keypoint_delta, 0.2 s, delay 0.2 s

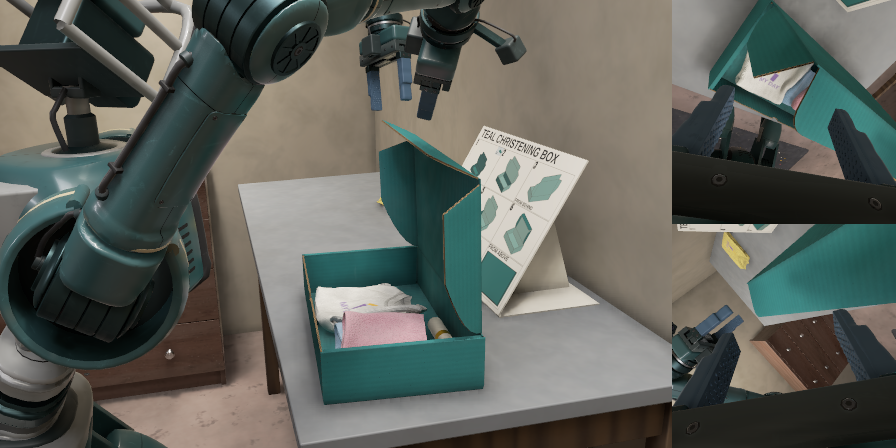R 130 86 923, -3 63 78, -31 73 -61, 78. L 95 135 1219, 4 95 -31, 55 -28 -79, 78. Base. Camera 497, -1 29 96, 100 4 0

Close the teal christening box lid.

R536508453504558471492522443 L518503501509491494496499481 B500500500
